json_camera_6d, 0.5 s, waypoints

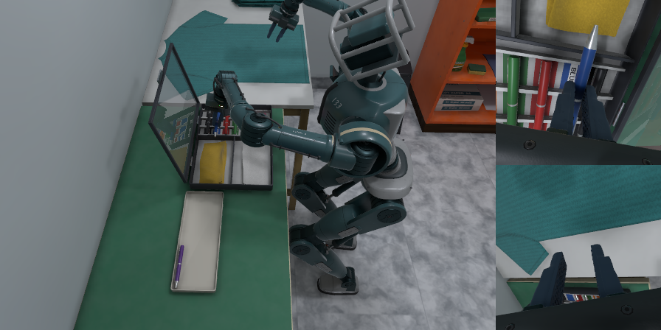R 107 -530 1724, -38 56 73, 92 34 21, 30. L -119 -162 1595, -22 64 74, -98 -16 -15, 10. Base. Camera 1148, 0 -66 -75
{"right": {"position": [0.107, -0.530, 1.724], "rotation": [0.129, -0.753, 0.645, 0.916, 0.340, 0.214], "gripper": 0.030}, "left": {"position": [-0.119, -0.162, 1.595], "rotation": [-0.027, 0.753, -0.657, -0.976, -0.162, -0.145], "gripper": 0.010}, "base": [0.000, 0.000, 0.000]}

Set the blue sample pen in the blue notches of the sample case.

{"right": {"position": [0.107, -0.530, 1.724], "rotation": [0.128, -0.752, 0.646, 0.916, 0.340, 0.214], "gripper": 0.030}, "left": {"position": [-0.115, -0.198, 1.629], "rotation": [-0.030, 0.757, -0.653, -0.974, -0.167, -0.150], "gripper": 0.000}, "base": [0.000, 0.000, 0.000]}
